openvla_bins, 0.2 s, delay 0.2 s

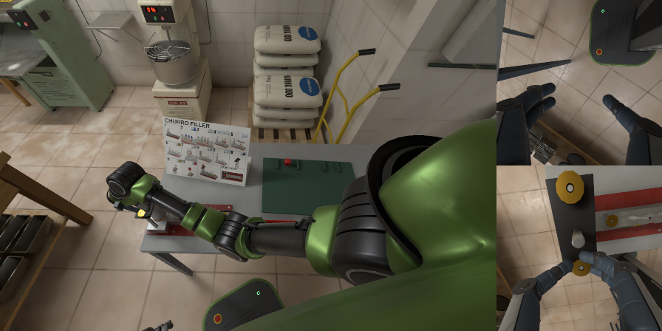R -394 165 757, 5 59 81, 100 2 -8, 15, tips 0 -17 143, 12 9 144, -12 21 147. L -241 553 636, -11 36 93, 38 88 -29, 70, tips 0 44 145, 12 -43 147, -12 -43 147. Base. Head -28 54. Camera 1731, 0 -58 -81

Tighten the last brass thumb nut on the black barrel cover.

128 128 128 128 128 128 0 128 128 128 128 129 128 128 127 127 128 128 128 128 128 128 142 128 128 128 128 128 128 128 128 128 128 128 128 128 128
